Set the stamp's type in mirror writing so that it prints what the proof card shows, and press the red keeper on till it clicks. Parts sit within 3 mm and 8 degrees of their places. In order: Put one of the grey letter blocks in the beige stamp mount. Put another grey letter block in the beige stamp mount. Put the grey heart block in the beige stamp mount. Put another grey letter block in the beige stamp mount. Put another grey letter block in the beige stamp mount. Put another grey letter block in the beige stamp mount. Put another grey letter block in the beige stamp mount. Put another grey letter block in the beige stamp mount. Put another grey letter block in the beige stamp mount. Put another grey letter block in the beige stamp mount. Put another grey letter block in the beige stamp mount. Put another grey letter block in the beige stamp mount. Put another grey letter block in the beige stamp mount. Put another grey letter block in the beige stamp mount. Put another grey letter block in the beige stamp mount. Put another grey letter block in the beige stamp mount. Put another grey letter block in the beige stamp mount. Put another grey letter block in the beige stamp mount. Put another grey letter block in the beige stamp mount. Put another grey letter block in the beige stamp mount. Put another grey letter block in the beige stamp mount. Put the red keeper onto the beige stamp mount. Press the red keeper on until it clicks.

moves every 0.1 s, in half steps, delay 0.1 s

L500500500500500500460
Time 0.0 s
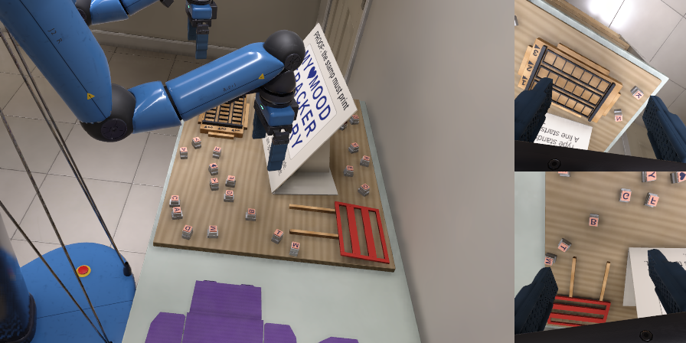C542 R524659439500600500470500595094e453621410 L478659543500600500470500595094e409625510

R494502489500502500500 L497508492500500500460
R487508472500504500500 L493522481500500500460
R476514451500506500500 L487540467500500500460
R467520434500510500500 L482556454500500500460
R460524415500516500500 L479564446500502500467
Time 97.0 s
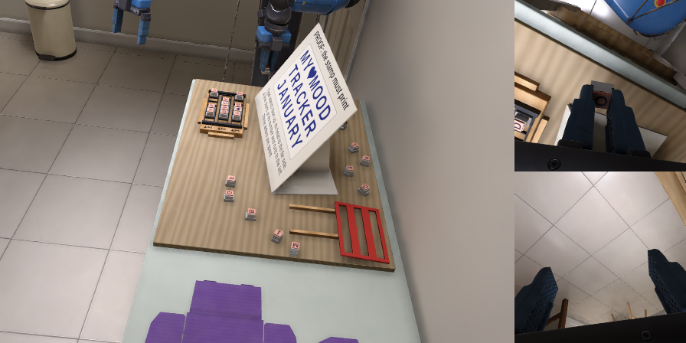C542 R421682589486597479583500445094e481643661 L527689576495600498597506524017e588642631

L442500399501528496500
L464502399499526496500
L481504410499522496500
L489508433499514496500
L491510455498506498500
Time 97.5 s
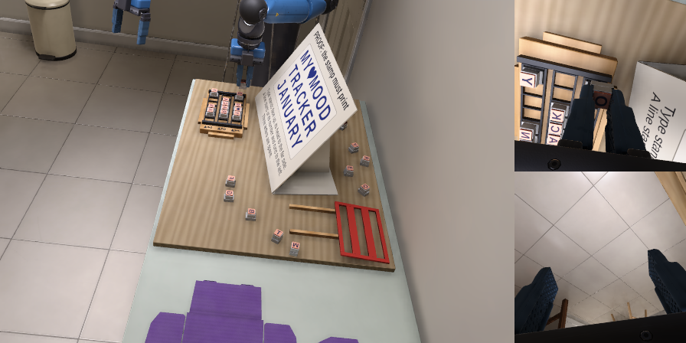C542 R421682589486597479583500445094e481643661 L512690551499600501600501499017e567640609

L494506477
hold
L500500500
hold
L500502502500502500500
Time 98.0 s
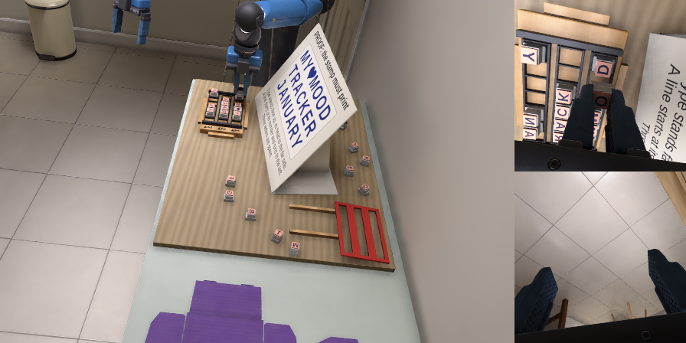C542 R421682590486597479583500445094e481643661 L511692545500600500600500496017e564638605

L498512500
L498522500
L498522500
L500522500
L500518500
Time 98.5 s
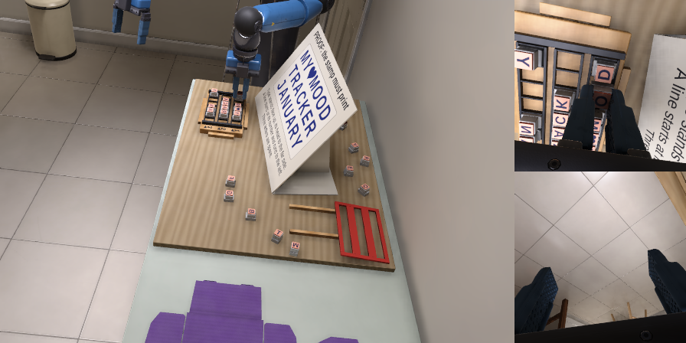C542 R421682590486597479583500445094e481643661 L510695545500600500600500495017e564638605

L500514500
L500508500
L500502500
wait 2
L500500500500500500511
hold
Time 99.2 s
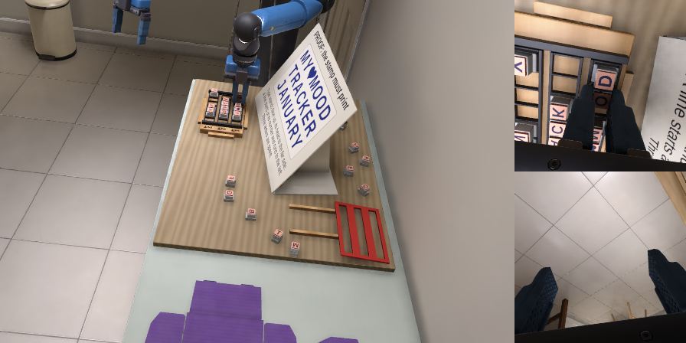C542 R421682590486597479583500445094e481643661 L510699545500600500600500495017e564638605

hold
hold
L500488502
L503470504500498500500
L512458518500494500500
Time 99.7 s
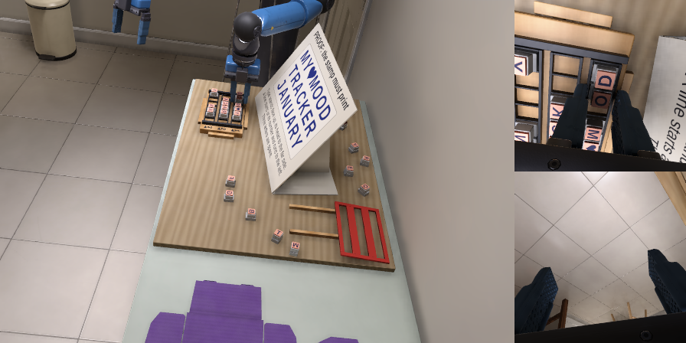C542 R421682589486597479583500445094e481643661 L510698545500600500600500495028e564638605

L524454542502492502500
L541462567503486504500
L558474589503480504500
L568488601503476504500
L576496601505472503500
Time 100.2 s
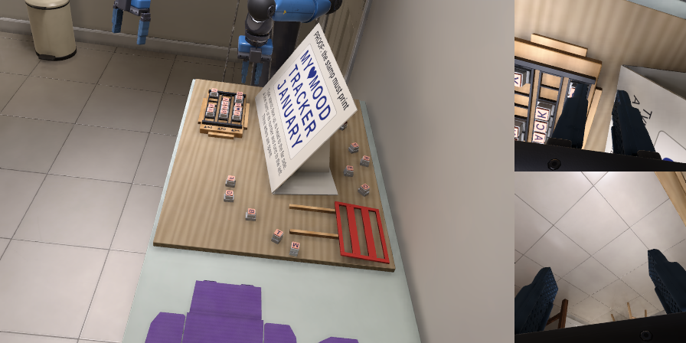C542 R421682589486597479583500445094e481643661 L519688559498600501600502507028e574642616

L585500592505470503500
L594504578505470503500
L607504551504470501500
L616504519506470497500
L618504490503466495500
